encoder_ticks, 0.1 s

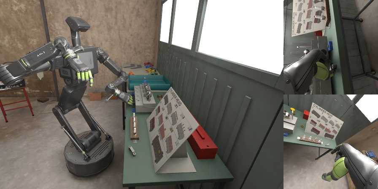R joints 72 76 -41 125 78 -93 43, 412 -325 1136, -1 0 -100, 100 1 -1, 53, tips 15 0 124, 15 93 125, 6 44 74, -10 40 66, -21 39 59. L joints 47 16 -85 100 -9 -101 40, 479 79 838, 29 65 -70, -93 36 -5, 3, tips 15 -33 124, 16 -57 125, 6 -44 66, -10 -41 58, -21 -40 53. Torso joints 446. Base. Camera 1010 -859 1403, -38 83 -40, 90 43 3
2867,2911,1580,3466,2933,995,2535,53,15,0,124,15,93,125,6,44,74,-10,40,66,-21,39,59,2588,2232,1083,3183,1944,902,2507,3,15,-33,124,16,-57,125,6,-44,66,-10,-41,58,-21,-40,53,446,0,0,2048

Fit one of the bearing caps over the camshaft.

2867,2911,1580,3466,2933,994,2535,52,15,1,124,15,92,125,6,44,74,-10,40,66,-22,39,59,2587,2249,1077,3205,1943,924,2501,0,15,-40,122,17,-50,123,6,-44,63,-10,-41,57,-21,-40,52,446,0,0,2048
